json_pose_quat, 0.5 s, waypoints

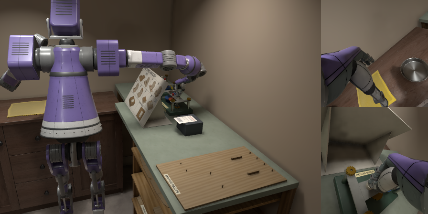R 257 -643 123, 6 7 -100, 64 77 9, 0, tips 15 44 123, 24 50 125, 5 49 124, -10 44 56. L 496 175 246, 0 0 -100, -100 0 0, 96, tips 15 12 123, 21 -106 124, 4 -106 125, -13 -107 122. Base. Camera -1297 -151 725, 89 -21 -39, -22 -98 4
{"right": {"position": [0.257, -0.643, 0.123], "rotation": [0.015, 0.339, 0.940, 0.042], "gripper": 0.000, "thumb": [0.015, 0.044, 0.123], "index": [0.024, 0.050, 0.125], "middle": [0.005, 0.049, 0.124], "ring": [-0.010, 0.044, 0.056]}, "left": {"position": [0.496, 0.175, 0.246], "rotation": [0.001, 0.708, -0.707, -0.002], "gripper": 0.096, "thumb": [0.015, 0.012, 0.123], "index": [0.021, -0.106, 0.124], "middle": [0.004, -0.106, 0.125], "ring": [-0.013, -0.107, 0.122]}, "base": [0.000, 0.000, 0.000]}

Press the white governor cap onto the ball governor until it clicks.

{"right": {"position": [0.261, -0.642, 0.126], "rotation": [0.010, 0.340, 0.940, 0.043], "thumb": [0.016, 0.055, 0.119], "index": [0.022, 0.043, 0.122], "middle": [0.005, 0.044, 0.121]}}
